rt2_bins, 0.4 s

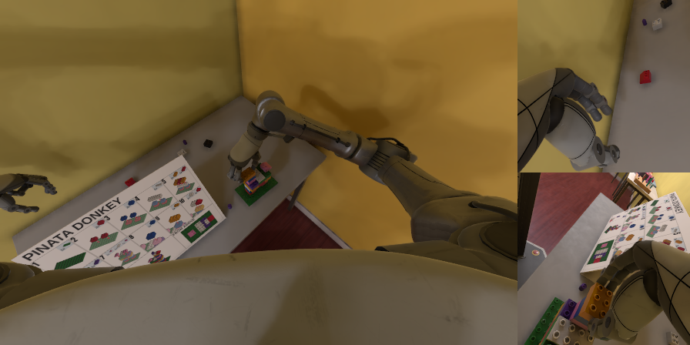R 436 16 162, -1 0 -100, -59 81 0, 45, tips 13 20 134, 26 81 135, 7 81 135, -12 47 60. L 386 664 159, 0 0 -100, -96 27 0, 44, tips 14 -21 134, 26 -80 135, 7 -81 135, -11 -44 71. Base. Camera 121 -1 711, 49 -4 -87, -7 -100 0

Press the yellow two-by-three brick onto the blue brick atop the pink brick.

0 127 128 137 128 128 128 118 127 121 128 128 135 128 128 134 128 128 128 130 134 121 128 128 128 124 147 128 128 128 128 128 128 128 128 128 128 128 128 128 128 128
